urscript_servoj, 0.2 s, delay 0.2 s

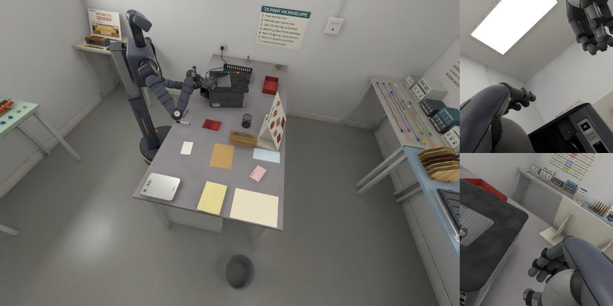R joints 26 38 -21 133 21 -92 56, 514 -206 253, 27 18 -95, 95 -23 22, 17, tips 15 31 124, 21 62 126, 4 63 125, -13 63 122, -28 65 109. L joints 5 -2 -32 90 21 19 -21, 566 -63 186, 88 -41 -24, -22 10 -97, 96, tips 15 8 124, 21 -106 124, 4 -106 125, -13 -107 121, -27 -102 104. Torso joints 710. Base. Camera 211 -1585 1189, 22 58 -78, 96 -28 6
servoj([0.4582, 0.6545, -0.3705, 2.3138, 0.3748, -1.6103, 0.9699]) # right
rq_move(211) # right
set_thumb([0.015, 0.031, 0.124]) # right
set_index([0.021, 0.062, 0.126]) # right
set_middle([0.004, 0.063, 0.125]) # right
set_ring([-0.013, 0.063, 0.122]) # right
set_little([-0.028, 0.065, 0.109]) # right
servoj([0.0851, -0.0287, -0.5551, 1.5737, 0.3660, 0.3296, -0.3742]) # left
rq_move(0) # left
set_thumb([0.015, 0.008, 0.124]) # left
set_index([0.021, -0.106, 0.124]) # left
set_middle([0.004, -0.106, 0.125]) # left
set_ring([-0.013, -0.107, 0.121]) # left
set_little([-0.027, -0.102, 0.104]) # left
set_torso([0.710])
set_base([0.000, 0.000, 0.0000])

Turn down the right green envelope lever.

servoj([0.4572, 0.6552, -0.3698, 2.3166, 0.3745, -1.6110, 0.9706]) # right
rq_move(210) # right
set_thumb([0.015, 0.031, 0.125]) # right
set_middle([0.004, 0.063, 0.126]) # right
servoj([-0.0531, -0.0208, -0.5342, 1.7973, 0.3753, 0.1924, -0.4482]) # left
set_thumb([0.015, 0.014, 0.123]) # left
set_ring([-0.012, -0.107, 0.121]) # left
set_little([-0.028, -0.104, 0.102]) # left
set_base([0.000, 0.000, 0.0001])
